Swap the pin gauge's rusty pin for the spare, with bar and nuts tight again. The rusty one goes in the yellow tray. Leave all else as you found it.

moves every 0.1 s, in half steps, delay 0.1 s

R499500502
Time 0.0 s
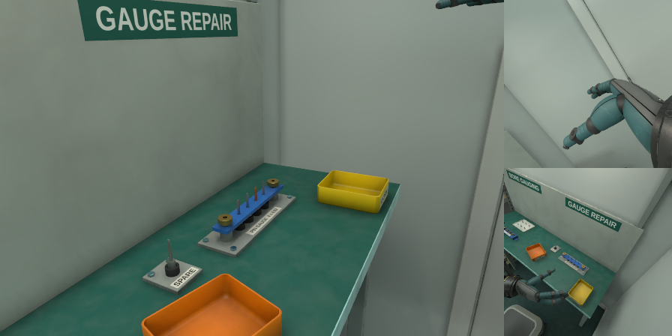C520 R583491404442509581580487559081t513490603i520589604m505590605e601461280

hold
Ri501500500
Rm501500500
Ri502500500m502500500
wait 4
R495502497499498497500i500499500
R480508483496490491500t500506501i500491501m500494500
R461518466493478483500t500511501i500486501m500488500
R440528446487464473500t500512501i500486501m500488500
R424536433485454465500t500512500i500488500m500488500
R415540424483450459500t500511500i500489500m500488500
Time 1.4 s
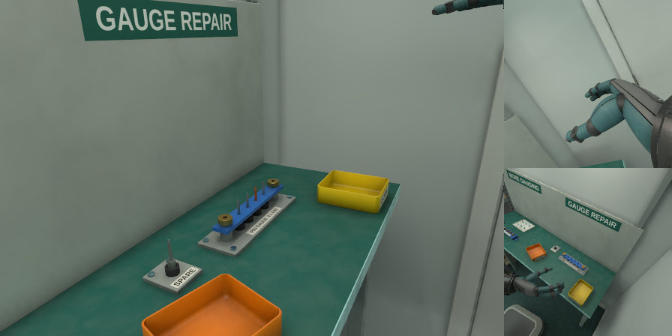C520 R577493399434518573571483568066t513499605i520576606m505580605e603462276

R412544422483448459500t500512500i500490500m500488500
R410544422481446459500t500505500i500496500m500493500
R408544421481446459500t500504500i500497500m500495500
R407544422482446457500t500503500m500497500
R407544422482448457500t500504500
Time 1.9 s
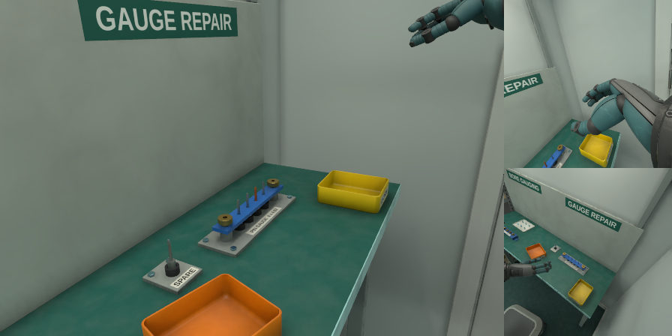C520 R557504381422548540533478592041t513511605i520564606m505566605e616465270

R406544424481448459500t500504499i500497499m500497499
R405542423483446459500t501516497i499491498m500491498
R405544423483446459500t500501500i500501500m501500500
R408542425484448462500i500503501m500502501
R421534436485458468500i501505501
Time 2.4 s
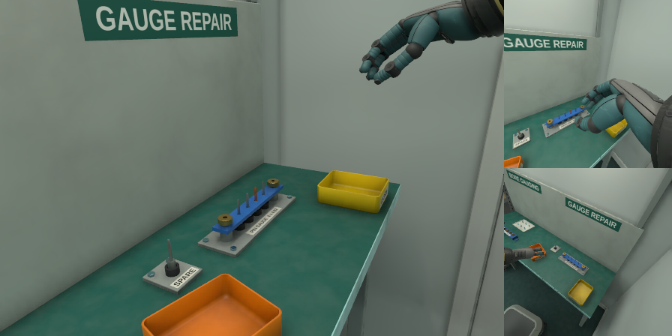C520 R537514363433574502489488599024t513522603i519558604m505559604e628466284

R440526451488468476500
R464516470494482486500
R484508487497490494500
R495500497
hold
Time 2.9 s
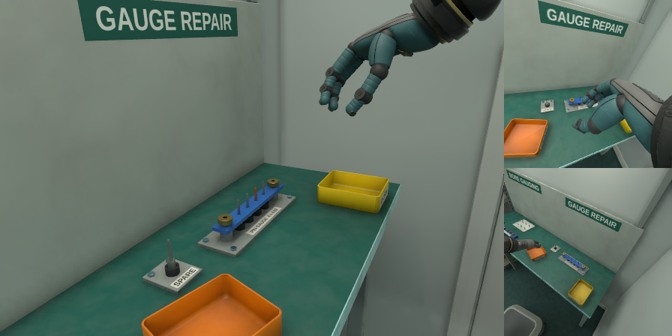C520 R526520353449584482466500594034t513516604i520563605m505563605e624465295

hold
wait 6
R496500503
hold
hold
hold
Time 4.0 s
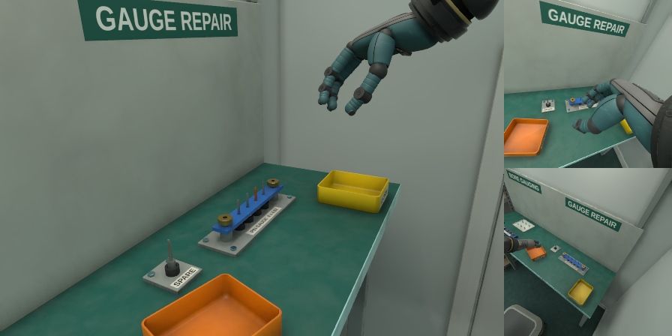C520 R525520353449584481466500594034t513516604i520563605m505563605e624465295

hold
B501497499
B506489494
B512477488
B517464482
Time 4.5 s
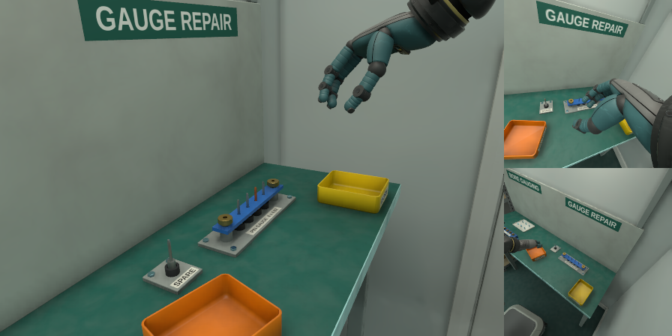C520 R526520356448584482467500594034t513516604i520563605m505563605e624465297

B521454478
B524448475
B526445473
B527443472
B526445473
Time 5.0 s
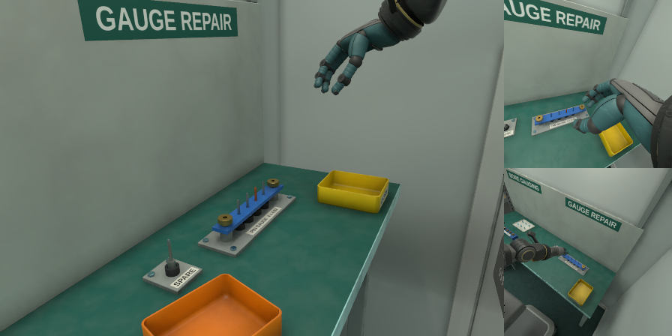C520 R530520393447584487475500597034t513516604i520563605m505563605e623465323

B523451475
B519459479
B514470485
R499500497 B509482491
hold
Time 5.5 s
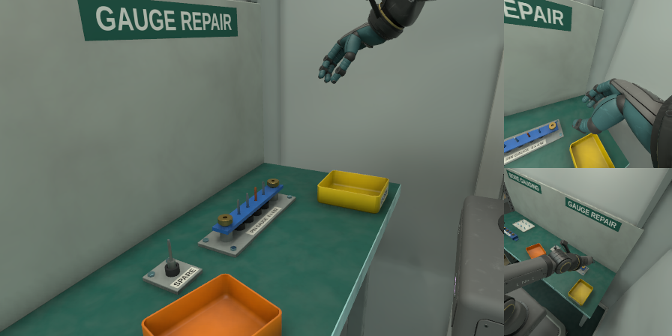C520 R537520423446584490482500598034t513516604i520563605m505563605e624465349

hold
hold
hold
hold
R499502502
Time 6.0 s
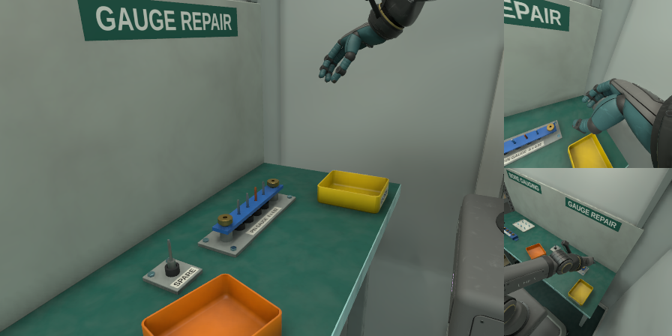C520 R537520425446584491483500599034t513516604i520563605m505563605e624465350

R499512502e500512500
R499530502e500530500
R499548502e500546500
R497560501e497552501
R499562502e497552501
